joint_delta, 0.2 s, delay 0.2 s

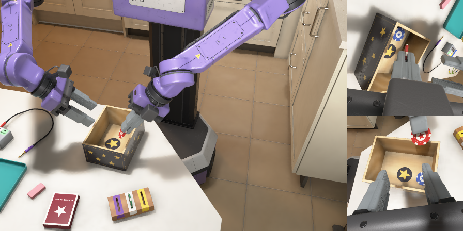R joints 95 20 74 54 122 89 -114, 597 -23 150, -24 66 -71, 94 34 1, 52. L joints 118 35 48 93 -35 -36 60, 596 84 132, 28 -55 -79, 29 -73 62, 2. Torso joints 689. Camera 1180 387 828, -67 -20 -71, -30 95 2

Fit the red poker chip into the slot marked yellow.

R514528494492490545463500 L538341396357472405651498
